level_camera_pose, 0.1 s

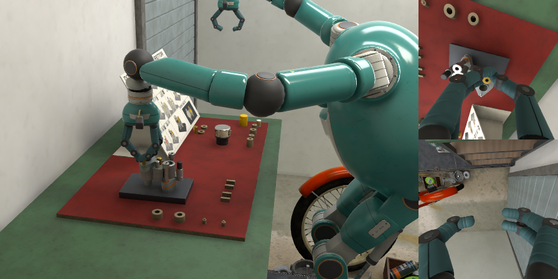R 83 312 1931, -1 100 0, -98 -1 18, 42, tips 0 -30 129, 12 29 130, -12 29 130. L -159 481 1028, 0 100 1, -100 0 -4, 0, tips 0 10 144, 12 4 141, -12 -13 146. Base. Camera 610, 1 39 92, 100 -2 0
R521578733499600500402499518042t500500500i500500500m500500500 L460620507500600501400500496000t500500500i500500500m500500500 B500500500

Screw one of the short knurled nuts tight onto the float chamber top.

L461620507500600501401500516000t500477486i500507496m500523489
